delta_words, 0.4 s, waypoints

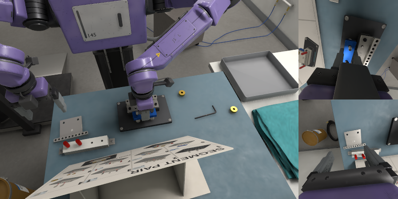R -335 496 314, 0 100 0, 97 0 26, 94. L -29 578 353, 0 100 0, -19 0 98, 29. Base. Camera 1537, -2 81 58, 100 2 0

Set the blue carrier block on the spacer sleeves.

R down 1 open 1 L down 5 ccw 1 close 10 B500500500
